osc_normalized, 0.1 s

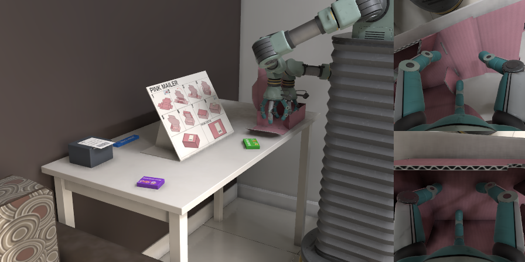R 459 -88 777, 0 1 -100, 37 93 1, 73, tips 0 -45 147, 39 21 146, -38 21 146. L 436 91 816, 0 0 -100, -30 95 0, 81, tips 0 49 146, 41 -23 147, -43 -24 147. Base. Camera -510 1855 1373, 59 -75 -30, -79 -61 0

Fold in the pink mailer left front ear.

[0.000, 0.000, 0.000, 0.000, 0.000, 0.000, -0.04, 0.000, 0.000, 0.000, -0.004, 0.006, 0.000, 0.000, 0.000, 0.000, 0.007, -0.026, 0.000, 0.001, 0.001, -0.032, -0.18, 0.000, 0.000, 0.000, 0.003, -0.006, 0.000, 0.000, 0.000, 0.000, 0.000, 0.000, 0.000]
